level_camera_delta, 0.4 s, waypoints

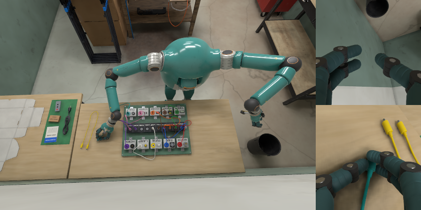R -434 1115 189, -60 57 -56, -80 -44 41, 2, tips 0 -8 143, 12 6 146, -12 16 147. L 648 934 265, 62 77 -17, 43 -15 89, 18, tips 0 18 145, 12 -17 146, -12 -18 147. Base. Camera 1951, -1 93 38, 100 1 0

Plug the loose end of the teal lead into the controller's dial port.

R496493503502501500498t500516492i500485492m500480491 L499499499500500500501t500500500i500500500m500500500 B500500500
